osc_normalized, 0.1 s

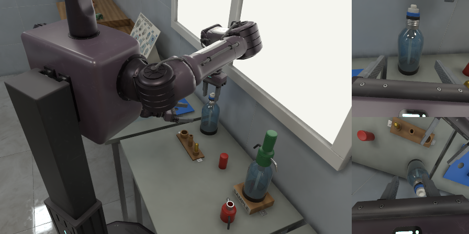R 564 -138 246, 0 0 -100, 11 99 0, 51. L 540 -39 124, 70 -68 -21, -70 -72 0, 110. Base. Camera -394 -595 927, 66 44 -61, 57 -82 2

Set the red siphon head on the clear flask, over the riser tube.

[-0.129, -0.051, -0.039, 0.001, -0.003, 0.103, -0.02, 0.039, -0.041, 0.000, 0.000, 0.000, 0.000, -1.00, 0.000, 0.000, 0.000]
